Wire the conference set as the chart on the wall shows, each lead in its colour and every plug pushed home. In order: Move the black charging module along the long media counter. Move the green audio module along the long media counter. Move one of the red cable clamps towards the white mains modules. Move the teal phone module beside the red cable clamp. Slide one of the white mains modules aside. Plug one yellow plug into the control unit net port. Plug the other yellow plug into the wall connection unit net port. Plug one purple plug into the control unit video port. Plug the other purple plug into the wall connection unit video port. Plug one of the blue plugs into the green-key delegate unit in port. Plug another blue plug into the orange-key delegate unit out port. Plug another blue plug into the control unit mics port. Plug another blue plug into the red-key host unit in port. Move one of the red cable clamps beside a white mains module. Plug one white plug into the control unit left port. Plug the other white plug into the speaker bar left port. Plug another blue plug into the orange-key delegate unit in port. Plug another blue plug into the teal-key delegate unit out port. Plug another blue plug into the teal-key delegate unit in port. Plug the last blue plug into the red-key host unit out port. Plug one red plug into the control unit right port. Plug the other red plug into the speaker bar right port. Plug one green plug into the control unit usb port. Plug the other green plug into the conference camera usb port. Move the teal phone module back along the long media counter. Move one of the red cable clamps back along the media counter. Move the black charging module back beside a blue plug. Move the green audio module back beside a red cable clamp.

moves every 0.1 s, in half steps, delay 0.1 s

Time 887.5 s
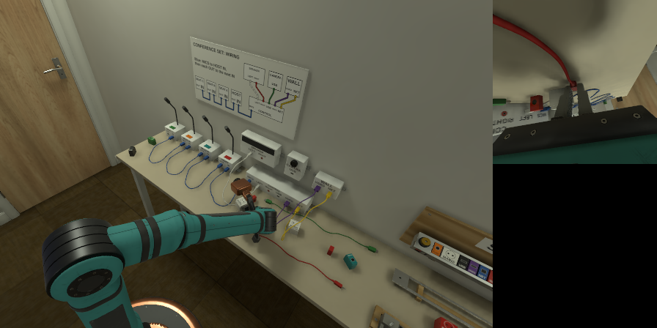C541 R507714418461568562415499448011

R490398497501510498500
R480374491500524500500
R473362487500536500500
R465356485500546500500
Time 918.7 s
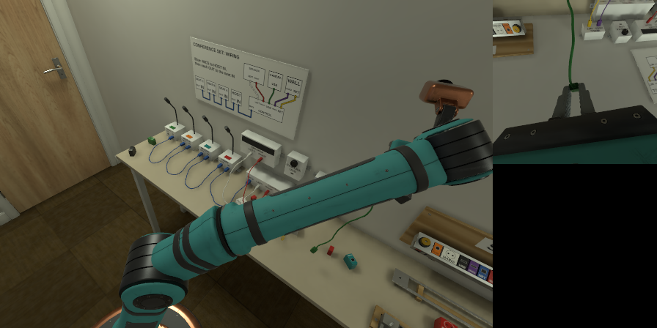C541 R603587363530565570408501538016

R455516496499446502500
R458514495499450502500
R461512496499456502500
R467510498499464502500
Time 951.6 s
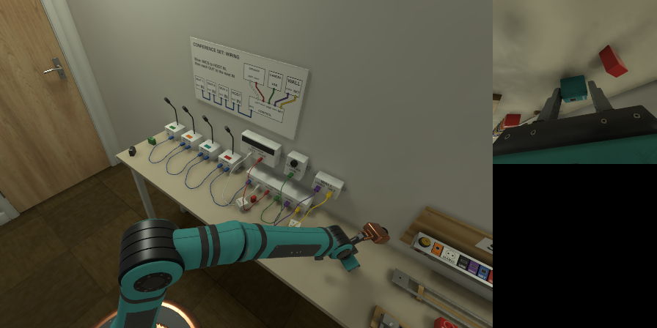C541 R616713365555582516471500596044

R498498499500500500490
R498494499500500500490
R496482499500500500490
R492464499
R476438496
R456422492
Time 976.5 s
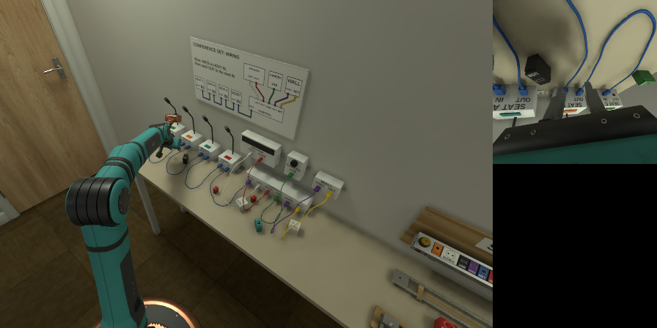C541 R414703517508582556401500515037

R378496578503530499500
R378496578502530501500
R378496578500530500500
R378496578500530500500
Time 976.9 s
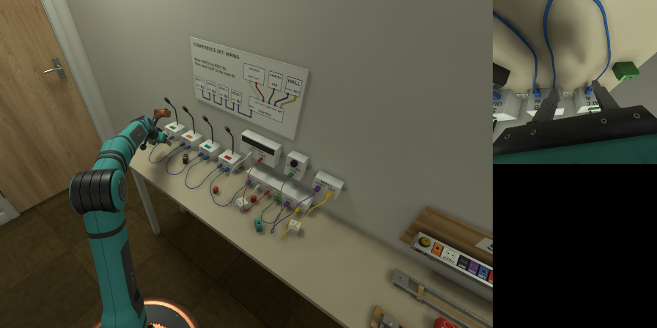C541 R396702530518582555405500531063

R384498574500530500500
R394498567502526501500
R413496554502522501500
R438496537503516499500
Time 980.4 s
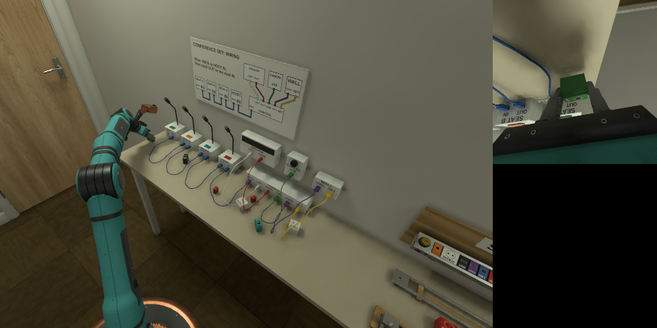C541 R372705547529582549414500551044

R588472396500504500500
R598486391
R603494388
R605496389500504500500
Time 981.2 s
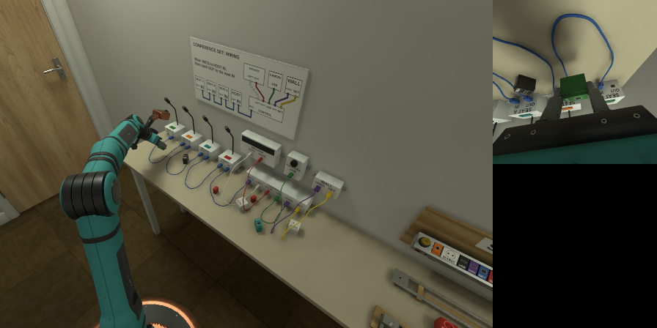C541 R399698517530582549415499553044

R605496389
R605498389
R603496388500504500500
R603498388
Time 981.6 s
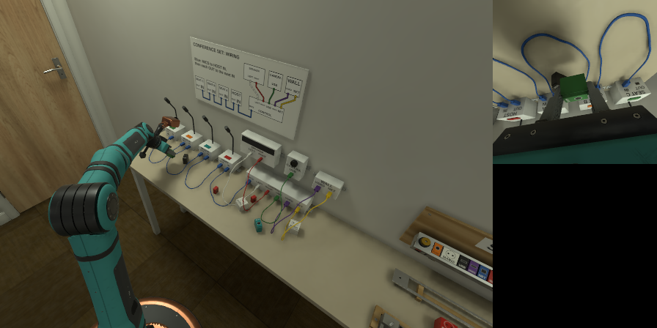C541 R416698501531582549416499554044

R603498388
R605498389
R605498389498504499500
R605498389
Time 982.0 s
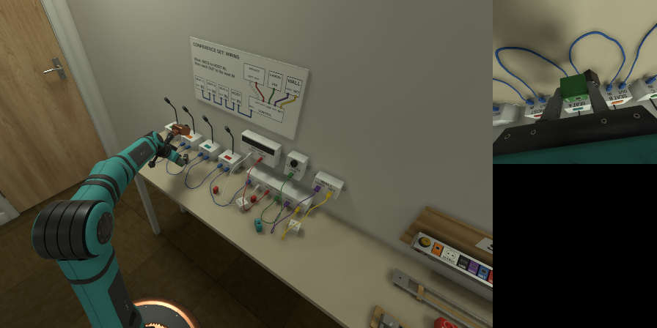C541 R431699484531582548417499555044

R605498389
R605500389501504498500
R605502389
R593518406
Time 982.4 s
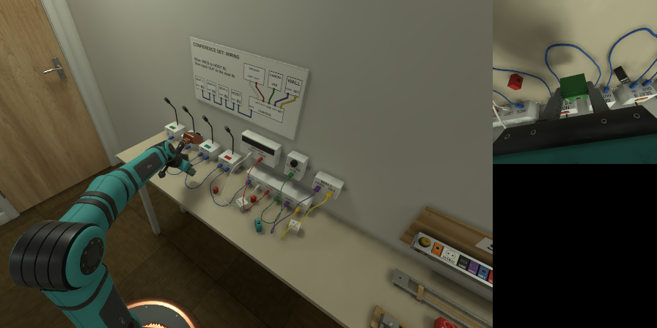C541 R448699468532582547418499557044

R576542434
R553558467
R533560490498502499500
R517550499
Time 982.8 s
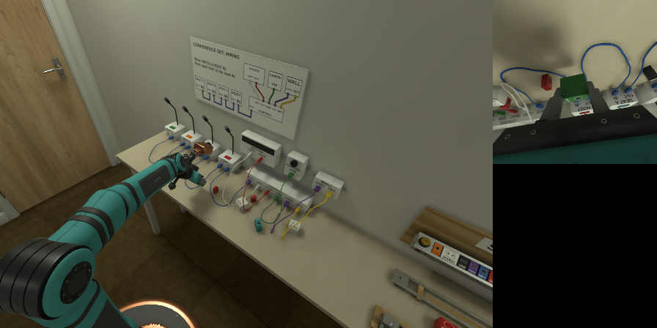C541 R461703456533582548418499557044

R506538500
R504530501
R503524505
R505516512
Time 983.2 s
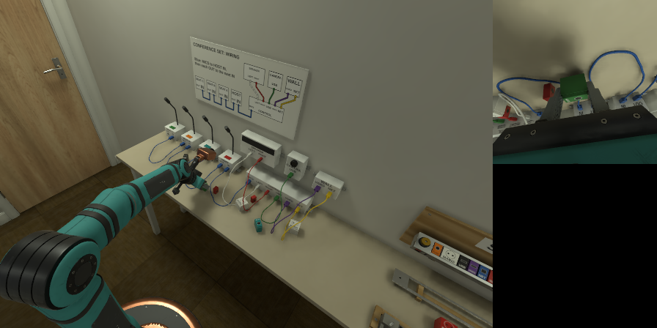C541 R463711456533582547419500558044

R505510516
R506504519
R507502517
R506502514
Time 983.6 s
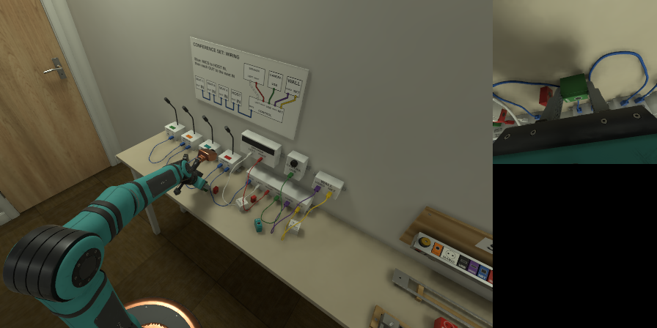C541 R463713459533582547419500558044

hold
hold
hold
hold
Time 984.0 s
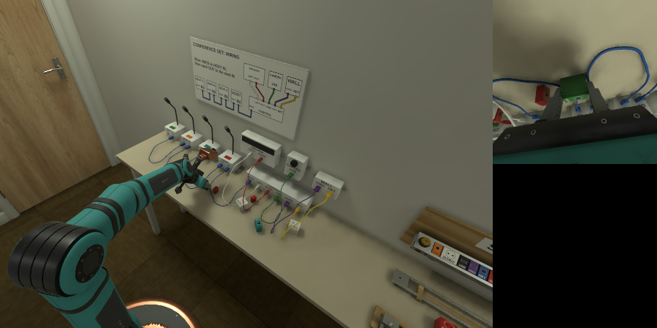C541 R464713461533582547419500558044

R501498498
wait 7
R499496497500500500515
hold
hold
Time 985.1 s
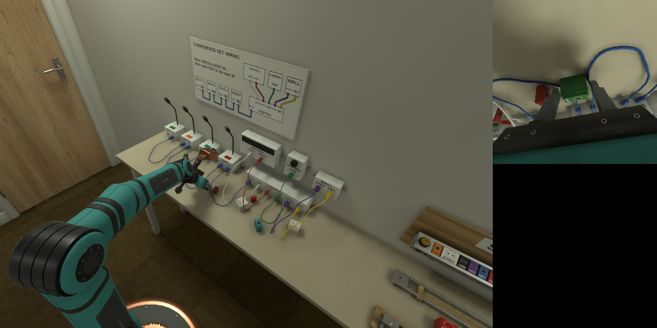C541 R464713461533582547419500558059

R499488496
R496476492
R492452487
R485426481
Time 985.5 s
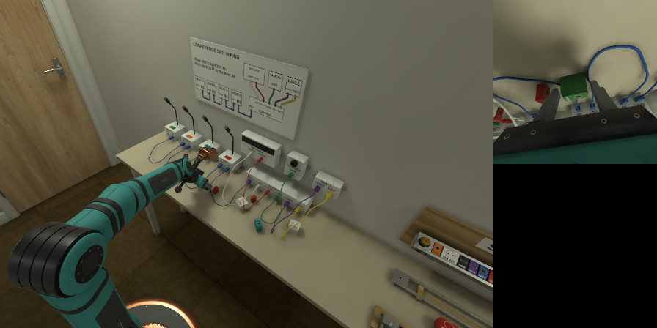C541 R464712460533582547419500558059

R475400473
R467384464
R460374460
R458370455
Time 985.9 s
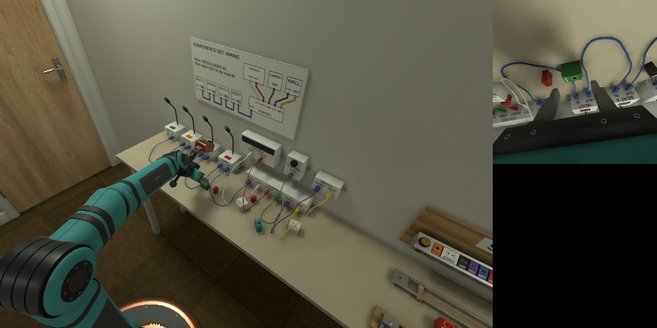C541 R460698457533582547419500558059

R457376457
R460388460
R469408467
R474430475
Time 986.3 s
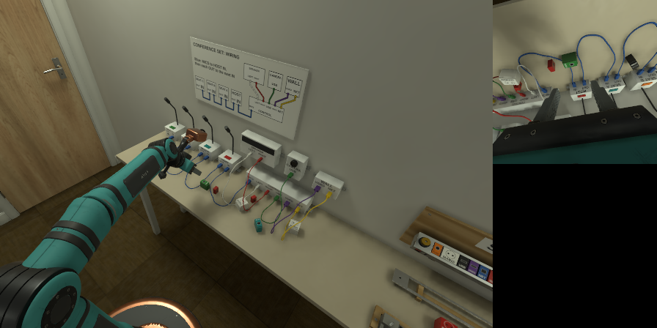C541 R454679450533582547419500558059

R485454482
hold
hold
hold
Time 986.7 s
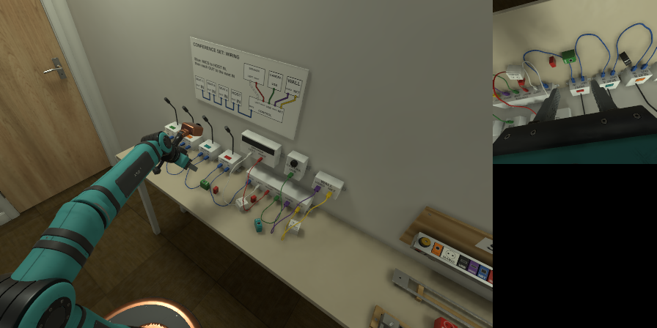C541 R452672448533582547419500558059

R499496497
hold
hold
hold
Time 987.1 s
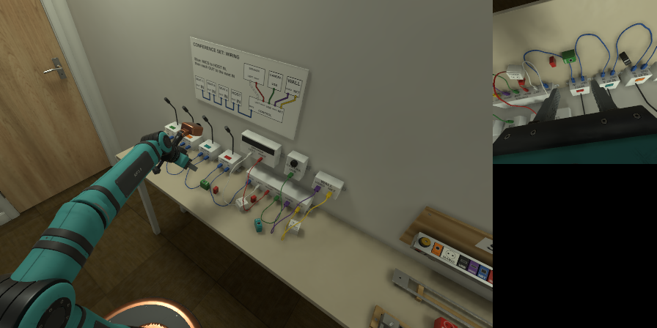C541 R451672448533582547419500558059

hold
hold
hold
hold
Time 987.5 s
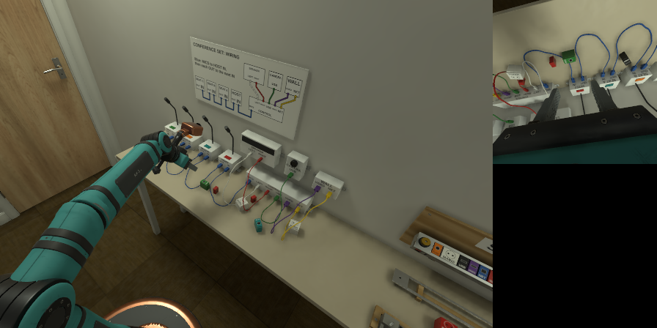C541 R451672448533582547419500558059

done
